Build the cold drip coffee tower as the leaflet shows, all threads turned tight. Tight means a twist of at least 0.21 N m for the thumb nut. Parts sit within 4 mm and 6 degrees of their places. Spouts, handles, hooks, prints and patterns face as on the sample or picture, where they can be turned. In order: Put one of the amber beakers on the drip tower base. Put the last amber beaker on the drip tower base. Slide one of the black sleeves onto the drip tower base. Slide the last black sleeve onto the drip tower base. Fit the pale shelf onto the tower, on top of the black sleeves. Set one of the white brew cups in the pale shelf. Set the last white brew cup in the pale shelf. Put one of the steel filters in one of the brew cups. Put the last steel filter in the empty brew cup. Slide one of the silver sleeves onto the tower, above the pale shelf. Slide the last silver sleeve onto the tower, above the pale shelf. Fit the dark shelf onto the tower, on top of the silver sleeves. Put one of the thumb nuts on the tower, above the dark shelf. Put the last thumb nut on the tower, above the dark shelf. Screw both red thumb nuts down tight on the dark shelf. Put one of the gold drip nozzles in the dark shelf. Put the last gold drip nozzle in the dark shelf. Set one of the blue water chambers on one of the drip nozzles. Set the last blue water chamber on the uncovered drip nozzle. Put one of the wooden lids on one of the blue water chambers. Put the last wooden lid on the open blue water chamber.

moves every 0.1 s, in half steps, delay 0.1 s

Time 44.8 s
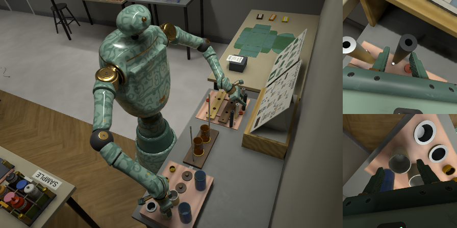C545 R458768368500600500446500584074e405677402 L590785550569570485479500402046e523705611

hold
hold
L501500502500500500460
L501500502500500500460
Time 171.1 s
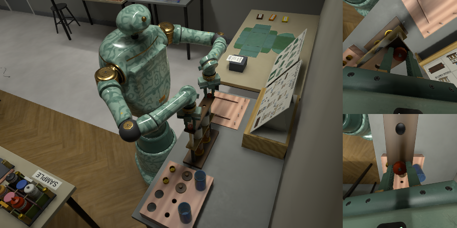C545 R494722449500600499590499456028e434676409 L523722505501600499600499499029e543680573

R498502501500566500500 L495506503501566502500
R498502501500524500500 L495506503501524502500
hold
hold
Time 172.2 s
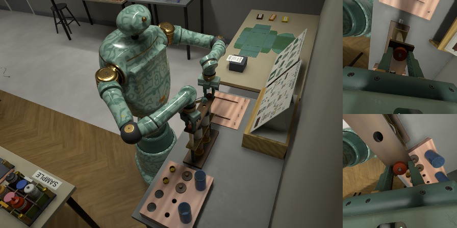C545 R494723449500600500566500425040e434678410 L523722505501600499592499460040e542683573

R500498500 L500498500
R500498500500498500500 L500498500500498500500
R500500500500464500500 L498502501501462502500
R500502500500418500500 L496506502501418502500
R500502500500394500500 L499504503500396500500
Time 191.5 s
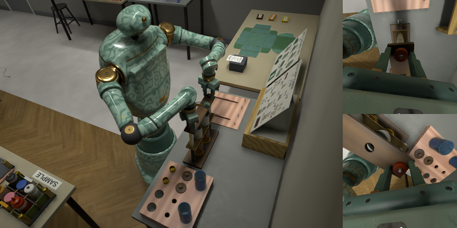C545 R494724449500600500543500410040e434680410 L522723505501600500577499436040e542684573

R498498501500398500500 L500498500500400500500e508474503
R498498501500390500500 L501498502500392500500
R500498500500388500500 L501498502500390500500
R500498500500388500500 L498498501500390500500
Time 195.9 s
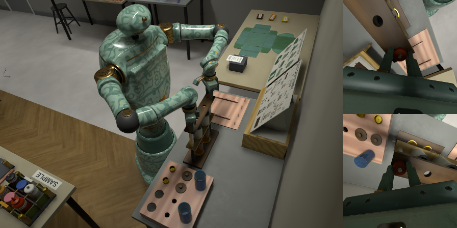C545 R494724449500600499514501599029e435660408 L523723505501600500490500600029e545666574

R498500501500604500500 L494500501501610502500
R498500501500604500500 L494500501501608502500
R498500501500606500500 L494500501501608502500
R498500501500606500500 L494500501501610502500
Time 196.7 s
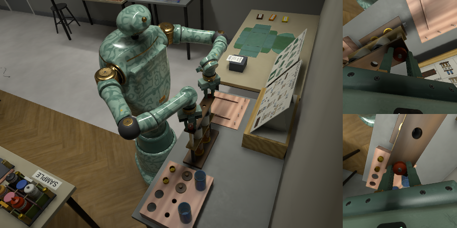C545 R494724449500600500600500509029e434670408 L523723505501600500596499529029e544676574

R498500501500542500500 L495500503501540502500
R498500501500542500500 L495500503501540502500e495520498
R498500501500542500500 L495500503501540502500
R498500501500544500500 L495500503501540502500
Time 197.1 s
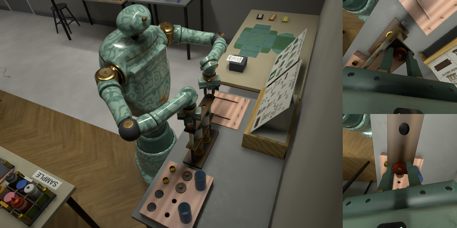C545 R494724449500600500597500477029e434672409 L523723505501600500600499499029e543679574

R498500501500544500500 L495500503501542502500
R498500501500542500500 L495500503501542502500
R498500501500536500500 L495500503500534500500
R498498501500526500500 L496500500500524500500
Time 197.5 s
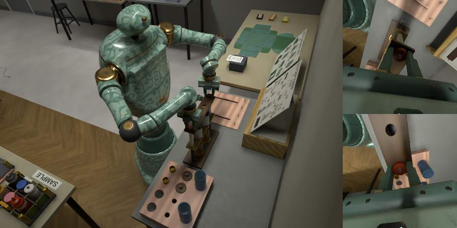C545 R494724449500600500587500452029e434674409 L523723505501600500596499473029e543681574

R498498501500518500500 L495500498501516502500
R498498501500514500500 L496500500501514502500
R498498501500514500500 L496500500500514500500
R498500501500514500500 L494500501500514500500
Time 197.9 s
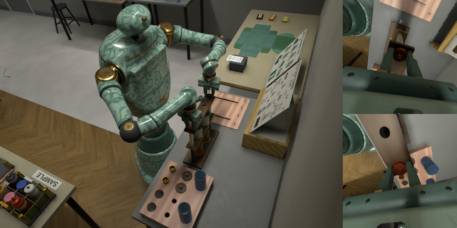C545 R494724449500600500580500440029e434675409 L523723505501600500592499461029e542682573

R498500501500522500500 L494500501500520500500
R498500501500534500500 L496500500501532502500
R498498501500542500500 L494500501501538502500
R498498501500544500500 L494500501501540502500
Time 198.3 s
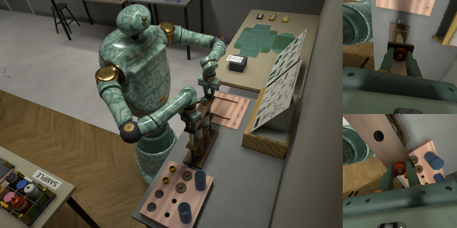C545 R494724449500600500566500425028e434676409 L523723505501600500583499444027e542683573

R498498501500544500500 L494500501500530500500
R498498501500544500500 L494500501500514500500
R498498501500484500500 L498498501500492500500
hold
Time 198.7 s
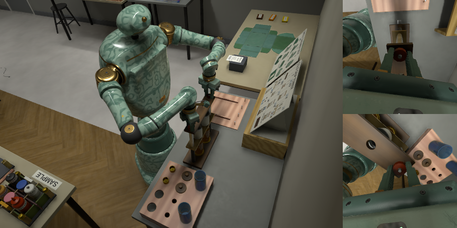C545 R494724449500600500550500414027e434678410 L523723505501600500574499433027e542684573

hold
hold
hold
L498498501500498500513
hold
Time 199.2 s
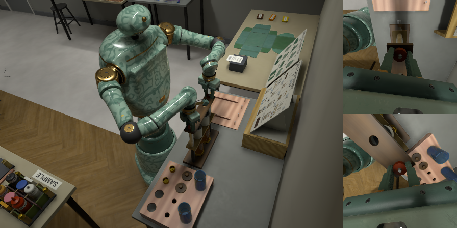C545 R494724449500600500555500416027e434678410 L523723505501600500575499434027e542684573

hold
hold
L498500501500474500500
L498500501500430500500
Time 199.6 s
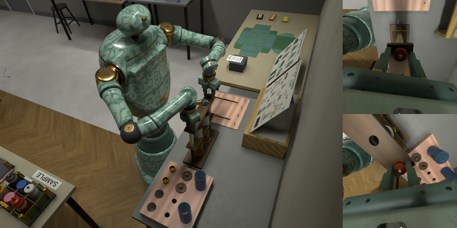C545 R494724449500600500555500417027e434678410 L523723505501600500577499437040e542684573

L498498501500400500500
L500498500500390500500
L501498502499390498500
L499498503499390498500e505474502
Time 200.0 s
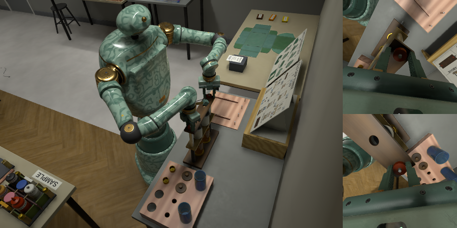C545 R494724449500600500555500417027e434678410 L523723505501600501600499506040e543678573

L498498501498414501460
L498498501498460501500
hold
hold
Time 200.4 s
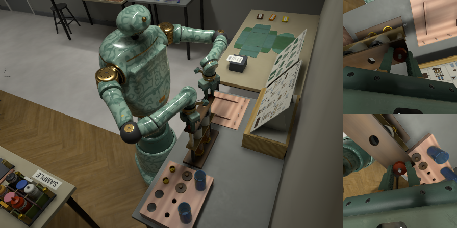C545 R494724449500600500555500417027e434678410 L523723505501600500585500553029e544674574

L500498500502510499500
L500498500502526499500
L498498501500540500500
L498498501500546500500
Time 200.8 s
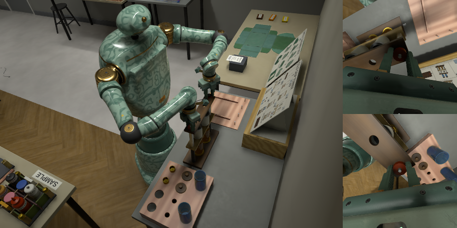C545 R494724449500600500556500417027e434678410 L523723505501600500591499542029e544674574

L498498501500538500500
L498500501500526500500
L498500501500518500500
L498500501500514500500
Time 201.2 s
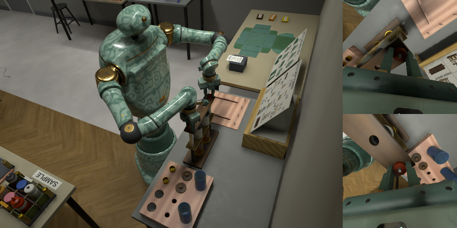C545 R494724449500600500556500417027e434678410 L523723505501600500599499517028e544676574

L498500501500514500500
L498500501500514500500
L498500501500520500500
L498498501500534500500
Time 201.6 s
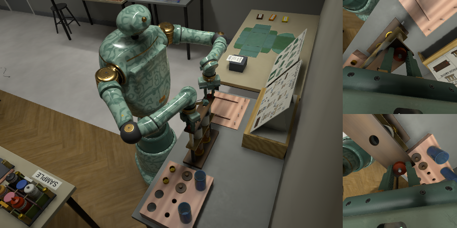C545 R494724449500600500556500417027e434678410 L523723505501600500600499505027e544677574

L498498501500536500500
L498498501500526500500
L498498501500520500500
L498498501500518500500
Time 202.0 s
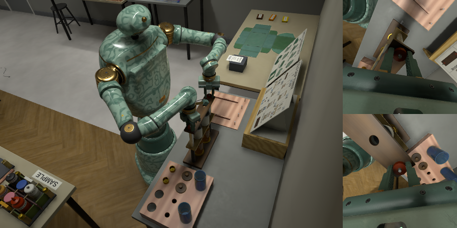C545 R494724449500600500556500417027e434678410 L523723505501600500599499487027e543678574

L498498501500518500500
L498500501500518500500
L498500501500518500500
L498498501500500500500
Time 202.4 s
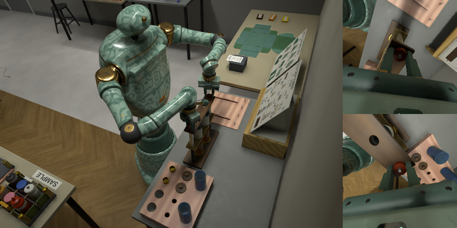C545 R494724449500600500556500417027e434678410 L523723505501600500597499477027e543679574

hold
hold
hold
hold
R498498501500500500519 L498498501500500500519
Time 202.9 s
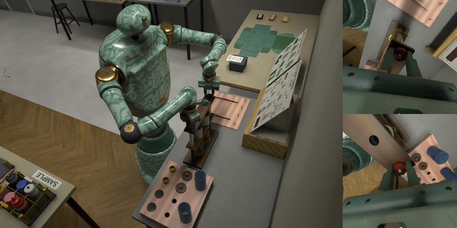C545 R494724449500600500556500417027e434678410 L523723505501600500597499478027e543679573

hold
hold
R500500500
hold
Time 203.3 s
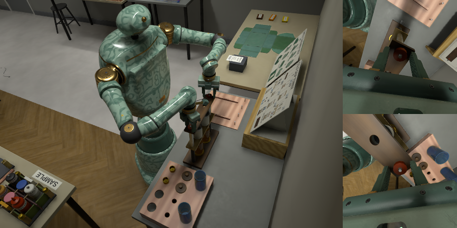C545 R494724449500600500556500417046e434678410 L523723505501600500597499478046e543679573

R498488501 L500490500
R498474501 L501474502
R489472492 L503468514500496500500
R476482479500500500505 L507470532500492500540
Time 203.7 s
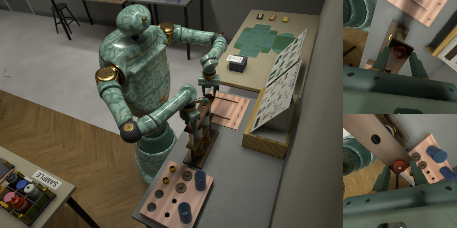C545 R493720449500600500556500417046e433675409 L523719506501600500598499479046e544675574

R458502461 L516482559500482500540
R441524445 L523496582500472500540
R432540436 L530508595500466500519
R429548435 L530514597500464500500
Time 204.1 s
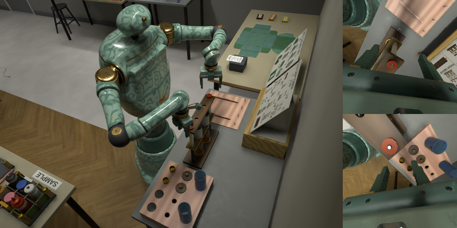C545 R481724437500600500556500417051e418677403 L528717523501600500600499498100e543673593

R430552437 L529518597503464501500
R432554436498502501500 L529518597503464501500
R436560438 L530520597500464500500
R440568443 L530522597500464500500
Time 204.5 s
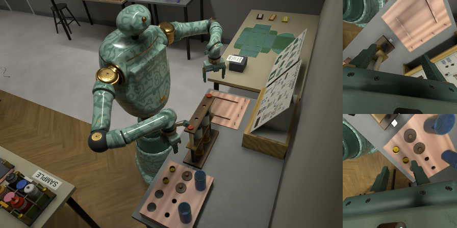C545 R468735425500600500555500417051e402678402 L534721541501600500598499522100e538672610

R449576452 L528528591502468499500
R457586459 L525534581502474499500
R469594469500502500500 L518534558500482500500
R479598479 L510530529500490500500
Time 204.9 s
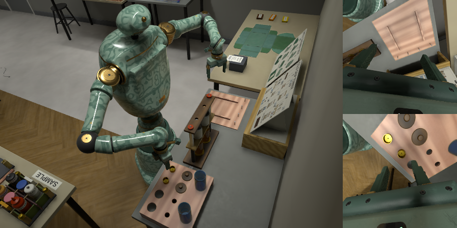C545 R458753415500600500555500416051e389681403 L540728560501600500590499543100e526669629

R487600488 L503520510
R495600494 L501508502
R500580500
R501554502
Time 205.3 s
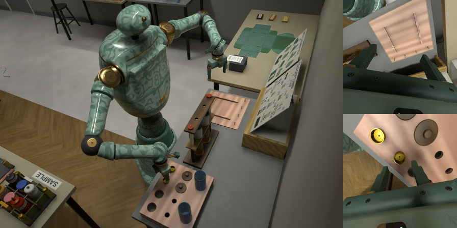C545 R455775412499600500555501416051e389690406 L541731562501600500589499546100e524668632

R501528502e508508503
hold
hold
hold
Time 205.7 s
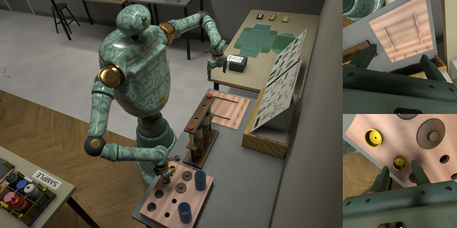C545 R455780412500600500555500416051e391693407 L541731562501600500589499546100e524668632

hold
R500500500
L497500499
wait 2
R498508501
R498516501499502498500
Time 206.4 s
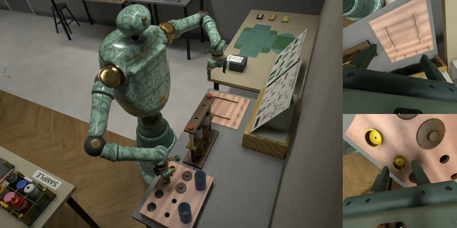C545 R456780412500600500555500416051e391693408 L541731562501600500589499546100e524668632

R500526500
R500532500
R498528501
R500516500
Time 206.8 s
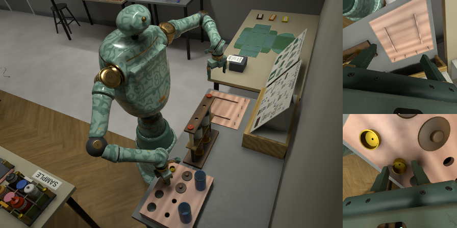C545 R455786412500600500554499416051e392696409 L540731562501600500589499546100e524668632

R500506500
hold
hold
R501500502500500500460
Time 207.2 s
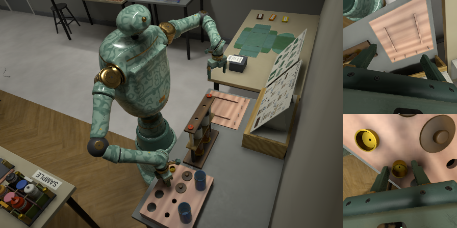C545 R455788412501600500554499416051e392697409 L541731562501600500589499546100e524668632

R501500502500500500460
R498500501500500500463
hold
hold
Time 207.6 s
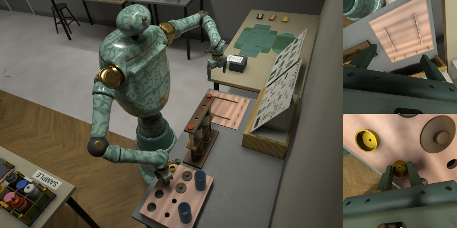C545 R455788413501600499554499416032e392697409 L541731562501600500589499546100e524668632

hold
R500482500
R500462500
R504436507
R504414518
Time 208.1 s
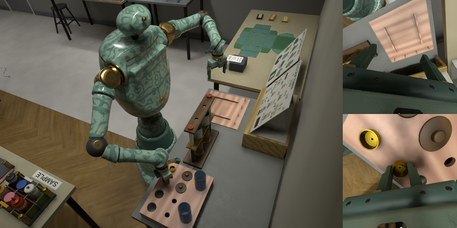C545 R455782413501600499554499416033e390693408 L541731562501600500589499546100e524668632

R508406538
R513408556
R515412566 L500500500
R518416572
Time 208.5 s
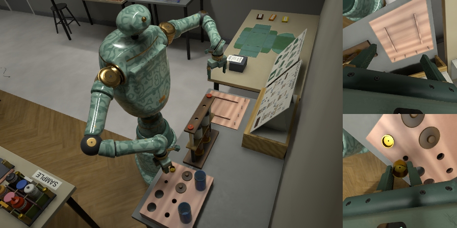C545 R458762422501600499554499416033e390687405 L541731562501600500589499546100e524668632

R522420574
R526420574e552488492
R531420572
R538420566
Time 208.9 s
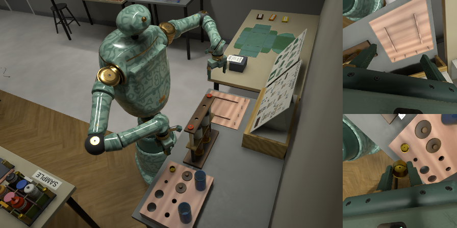C545 R462747436501600499554499416033e397685404 L541731562501600500589499546100e524668632

R547422562
R556422557
R564424551
R567426545
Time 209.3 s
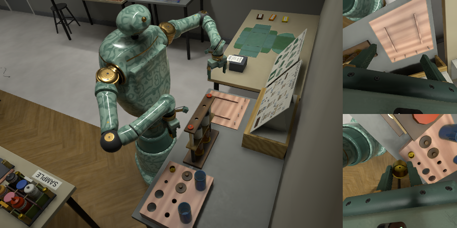C545 R472730449500600499554499416033e416682404 L541731562501600500589499546100e524668632

R572428540
R575430538
R577438538
R575454538
